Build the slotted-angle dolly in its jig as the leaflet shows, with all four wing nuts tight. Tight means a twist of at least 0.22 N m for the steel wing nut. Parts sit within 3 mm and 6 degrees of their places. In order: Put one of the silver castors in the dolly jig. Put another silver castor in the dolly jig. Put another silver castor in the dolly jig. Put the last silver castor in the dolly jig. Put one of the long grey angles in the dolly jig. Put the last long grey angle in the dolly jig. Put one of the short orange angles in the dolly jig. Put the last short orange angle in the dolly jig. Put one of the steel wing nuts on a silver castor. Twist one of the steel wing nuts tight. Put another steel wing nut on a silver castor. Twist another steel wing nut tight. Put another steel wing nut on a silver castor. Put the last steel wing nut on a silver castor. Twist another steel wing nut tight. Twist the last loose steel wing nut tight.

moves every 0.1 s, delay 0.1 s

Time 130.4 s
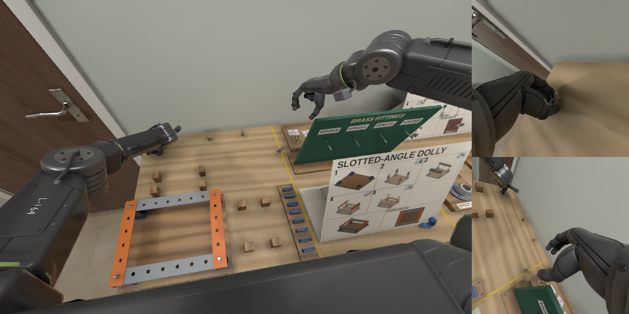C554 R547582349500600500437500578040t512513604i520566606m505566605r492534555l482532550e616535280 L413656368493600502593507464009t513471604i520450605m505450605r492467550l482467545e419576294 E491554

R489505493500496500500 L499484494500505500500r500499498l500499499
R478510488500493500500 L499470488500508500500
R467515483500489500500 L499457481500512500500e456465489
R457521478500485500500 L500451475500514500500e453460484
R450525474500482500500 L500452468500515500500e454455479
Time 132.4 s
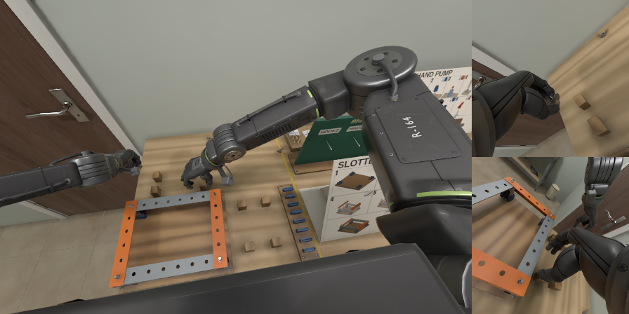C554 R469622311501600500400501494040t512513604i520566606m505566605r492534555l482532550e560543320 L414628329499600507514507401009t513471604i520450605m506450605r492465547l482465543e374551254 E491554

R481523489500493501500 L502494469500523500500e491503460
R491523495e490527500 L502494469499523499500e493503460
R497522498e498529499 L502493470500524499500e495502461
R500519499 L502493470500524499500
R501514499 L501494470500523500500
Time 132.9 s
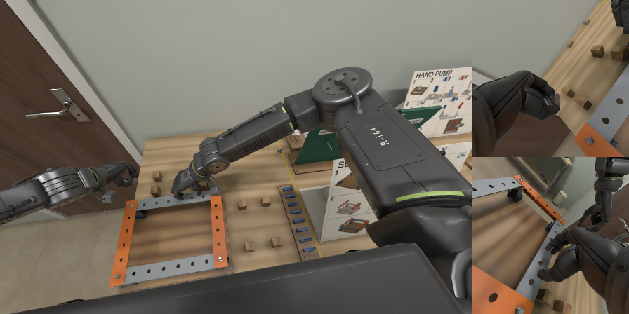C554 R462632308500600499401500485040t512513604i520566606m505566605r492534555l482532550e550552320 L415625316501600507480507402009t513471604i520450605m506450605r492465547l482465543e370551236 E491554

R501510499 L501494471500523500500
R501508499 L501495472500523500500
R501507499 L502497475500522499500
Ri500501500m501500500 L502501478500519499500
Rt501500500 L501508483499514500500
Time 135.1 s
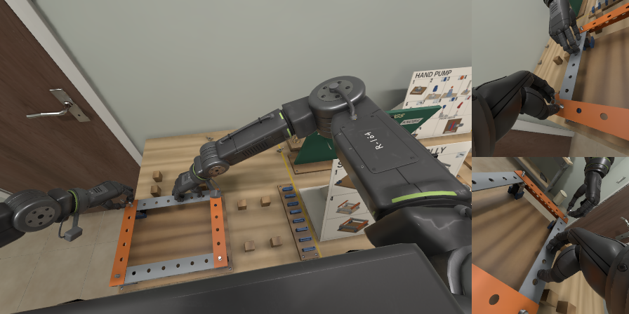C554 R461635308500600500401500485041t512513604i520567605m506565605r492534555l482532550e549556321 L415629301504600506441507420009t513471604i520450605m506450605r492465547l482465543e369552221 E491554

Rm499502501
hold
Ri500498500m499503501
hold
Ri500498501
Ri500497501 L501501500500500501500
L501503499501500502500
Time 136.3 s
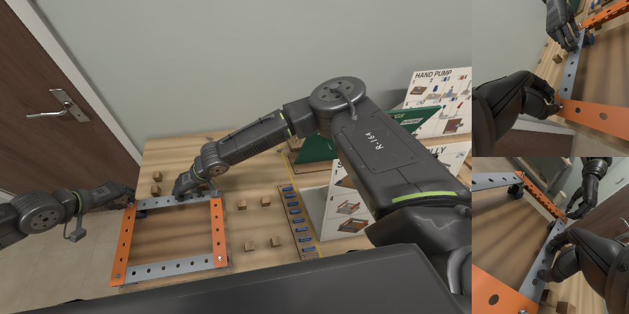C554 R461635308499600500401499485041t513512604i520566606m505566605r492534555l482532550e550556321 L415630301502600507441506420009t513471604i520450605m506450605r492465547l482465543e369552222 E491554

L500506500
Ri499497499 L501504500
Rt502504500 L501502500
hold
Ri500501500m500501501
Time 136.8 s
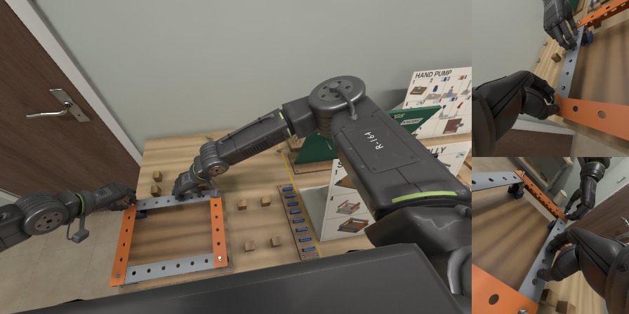C554 R462635308500600500401500485039t513513605i519563605m505567605r492534555l482532550e549556321 L415633301502600507441506420009t513471604i520450605m506450604r492465547l482465543e369553224 E491554

Ri501502500m500500501
hold
Rt502503499
hold
Rm500499501
hold
R502507499
Rt502504500i499501500
Lt501493498i500504499r500499500
Ri499501501 Lt500498500i500501500m500501500
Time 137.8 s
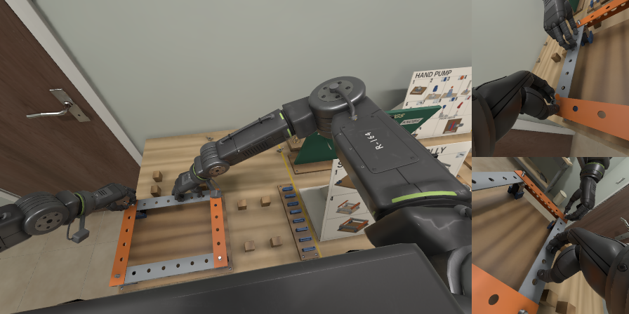C554 R461635308500600500401500485041t513512604i520565605m505566605r492534555l482532550e549556321 L415633301502600507441506420009t513471604i520450605m506450604r492465547l482465543e369553224 E491554

Ri500501501 Lt500501500i500499500m500499500r500501500
Lt500501500i499499500m500498500r500501500
Rt501504500m500499501 Lt500502500i500498500m500498500
Lt500502500i500497500m500497500
Lt500506500i500494500m500494500r500500501l500500501
Rt501504501 Lt500506500i500493500m500494500r500502502
Ri501502500 Lt500505500m500495500r500501505l500502504
Lt500503500r500501504l500501503
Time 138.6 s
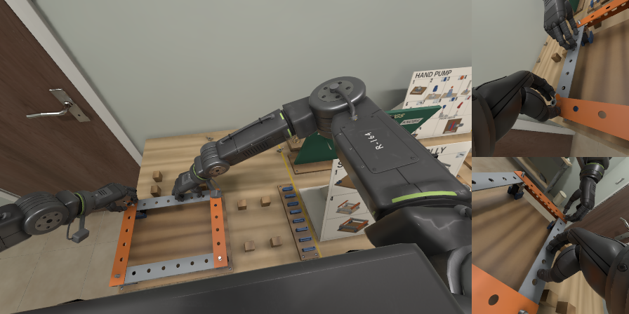C554 R461635308499600500401499485040t513513604i519565606m505566605r492534555l482532550e550556321 L415632301502600507441506420022t513478604i520444605m506443605r492465548l482465543e369553224 E491554

Rm500498501 Ll501501505
Rt500503500i501500500 Lr500500502
Ri500499500 Lt500503500i500497500m500497500r500500503l501501503
L503499505497500501500t500507500i500493500m500493500l500500501
Rt500503499 L505498511493500502500t500506500i500494500l500500501
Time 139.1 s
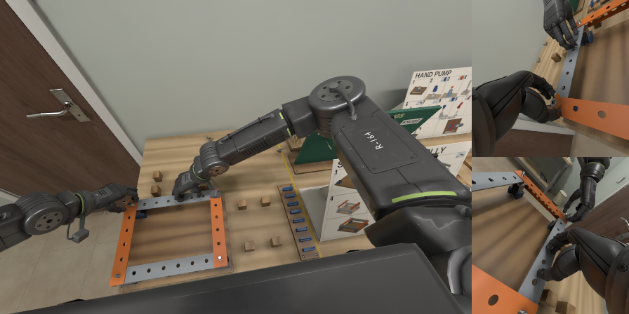C554 R461635308500600500401500485040t513513605i521567606m505566606r492534555l482532550e549556321 L415632301502600507441506420028t513481604i520440605m506441605r492467553l482467549e369553224 E491554

Rm501499500 L503498515r499500501
L499498515
L498499513
Ri499499500 L500499513
L504499514500500500500
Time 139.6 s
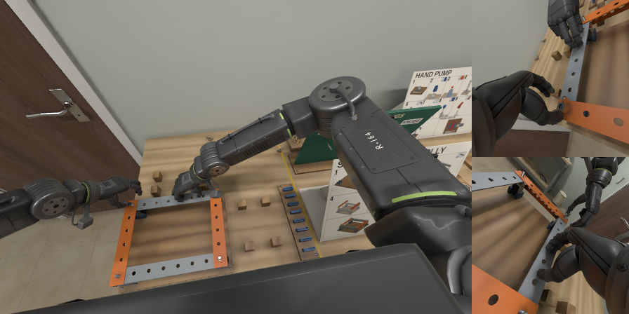C554 R461635308499600500401499485041t513513604i521566605m506566605r492534555l482532550e549556321 L415632306500600500441500419040t513487604i520435605m506434605r491467555l482467550e369552231 E491554

Rm500499501 L508499514
Rt500504500 L511500512t498496500m500500501
Ri499498500 L514500508
Rt500504500 L516500503t499493500
L517499499t500492500
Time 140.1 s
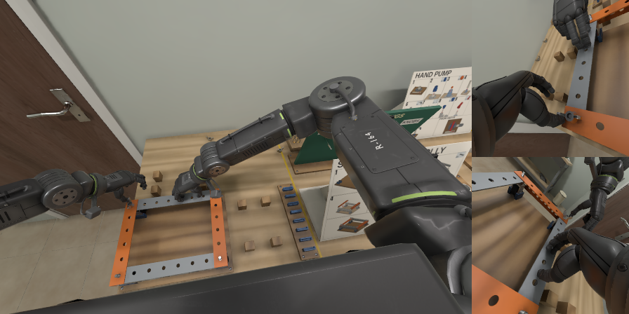C554 R461635308499600500401499485040t513513604i520566605m506565605r492534555l482532550e550556321 L418632311500600500441500419045t512492605i520435605m506434605r491467555l482467550e370552238 E491554

L515499495t501492500
Rm499500501 L514500491t503493500
L510500487
L506500484t505497500
Rm500501500 L501500483t505499500
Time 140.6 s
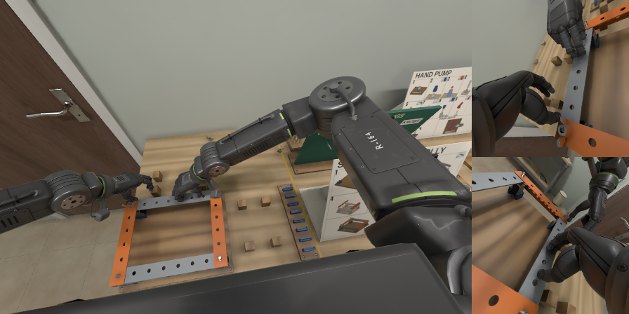C554 R461635308499600500401499485040t512513604i519566605m505565605r492534555l482532550e550556321 L424632309500600500441500420037t509484604i520435605m506434606r491467555l482467550e370553238 E491554

L497501484t506502500
Ri501498500m500501501 L492501487t505504500
L489501490t504506500
L486500494t502507500
L485500498t499507500
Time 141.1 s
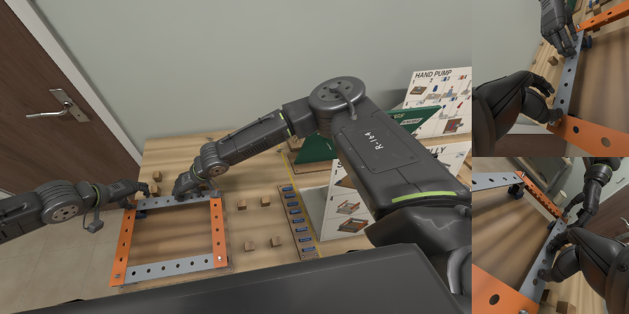C554 R461635308500600500401500485040t513514604i520566605m505566605r492534555l482532550e549556321 L422632303500600500441500419034t516481604i520435605m506434606r491467555l482467550e369553232 E491554

L485500503t498507500
Rt500503501i500497500 L487500508t496506500
L490500512t495505501
L493500514t495504501
Rt500502500i500499499 L498500515t494502500
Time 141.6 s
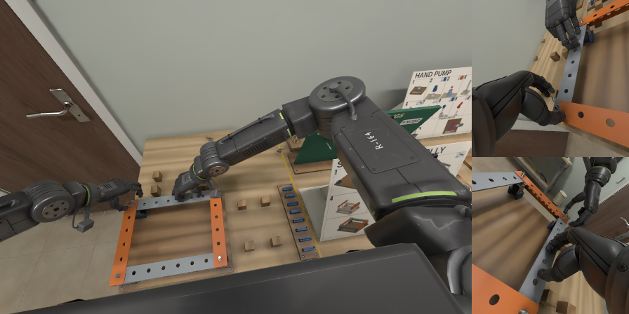C554 R461635308500600500401500485039t512514605i520564605m505566605r492534555l482532550e549556321 L416632304500600500441500419041t517488604i520435605m506434606r491467555l482467550e369552230 E491554

L502500516t493500500
Ri500501500 L507500514t493498500
Ri500502501 L511500512t494496500
L514499508t496493500
L516499504t498492500
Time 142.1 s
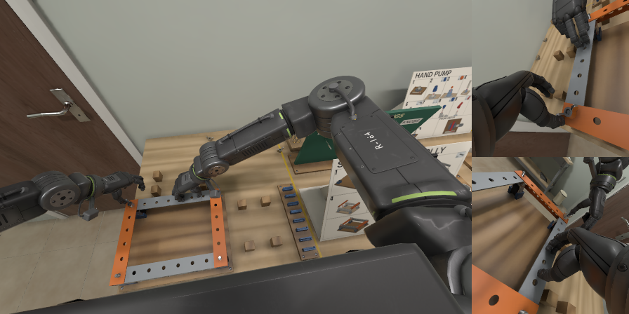C554 R461635308500600500401500485039t512513605i520564605m505565605r492534555l482532550e549556321 L417632310500600500441500419047t511494605i520435605m506434606r491467555l482467550e369552236 E491554

Rt501502500i500502500 L516499500t500491500
L516500495t503491499
L513500491t505491499
Ri500502500 L511500487t506493499
L506500485t506496500
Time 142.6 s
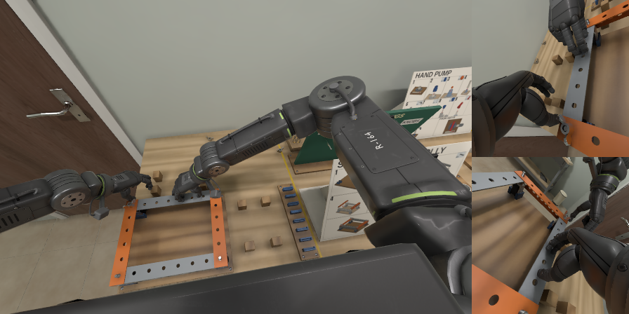C554 R462635308500600500401500485039t513513605i520565605m505565605r492534555l482532550e549556321 L423632310500600500441500420039t507486604i520435605m506434606r491467555l482467550e370553239 E491554

Rm499501501 L503500484t507498501
Rt500501500 L498500484t507501501
L493501486t506503501
L489501489t503506501
L486501493t501507501
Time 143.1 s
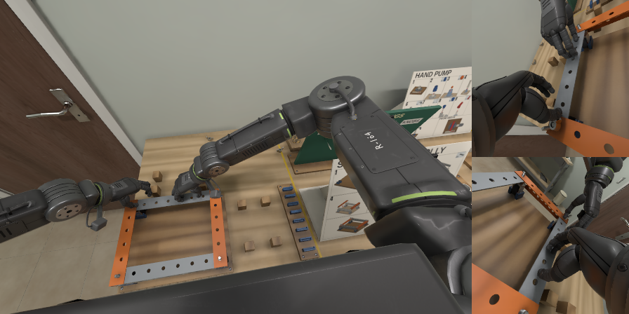C554 R461635308500600500401500485040t512514604i520566605m505566605r492534555l482532550e549556321 L423632304500600500441500419033t515480604i520435605m506434606r491467555l482467550e369553233 E491554

L485500498t499508501
L485500502t498508500
Rt501500500 L487500507t496507500
L489500511t496506500
L493500514t495504500
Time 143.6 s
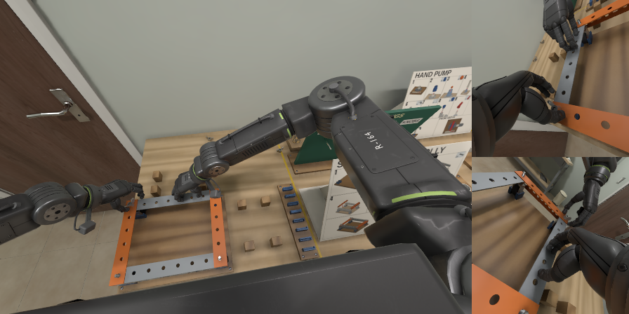C554 R461635308500600500401500485040t512514604i520566605m505566605r492534555l482532550e549556321 L417632303500600500441500419040t517487605i520435605m506434606r491467555l482467550e369553229 E491554

L497500516t494503500
Ri499500500m500501501 L501500516t494501500
L506500515t493498499
L510500512t494496499
L514500509t496494499
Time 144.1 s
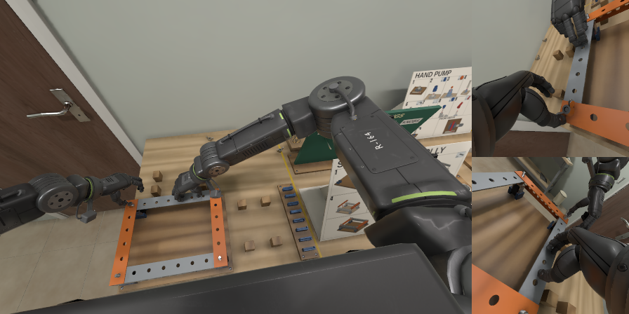C554 R461635308500600500401500485040t512513604i520566605m505565605r492534555l482532550e549556321 L416633309500600500441500419047t513494605i520435605m506434606r491467555l482467550e369553235 E491554

Ri500500501m500502501 L516499504t498492500
Rt502500500 L517499500t500491500
L516499496t502491500
L514500492t504492500
L511500488t505493500
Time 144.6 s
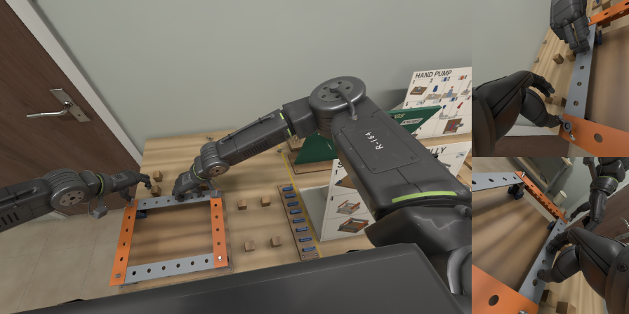C554 R461635308499600500401499485040t513513604i520565606m505565605r492534555l482532550e550556321 L421633311500600500441500419042t507489604i520435605m506434606r491467555l482467550e370554239 E491554

L507500485t506495500
L502500484t506497500
Rm500502501 L498501484t507500501
Rt501500501i501500500 L494501485t506503501
L490501488t505505501
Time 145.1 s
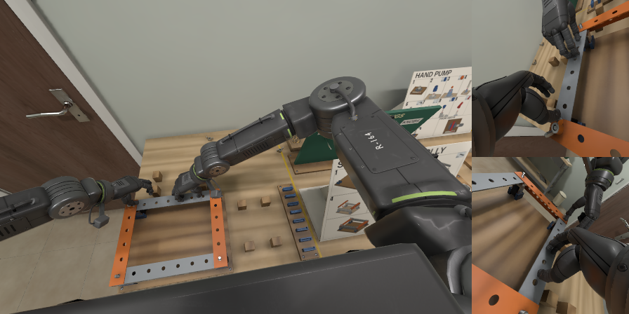C554 R461635308499600500401499485040t513513604i520566606m505565605r492534555l482532550e550556321 L424632305500600500441500420033t512480604i520435605m506434606r491467555l482467550e369554235 E491554

Rt501500501m500502501 L487500492t502507501
L485500497t500508501
L485500502t498508500
L486500506t497508500
Ri500499499 L489500510t495507500
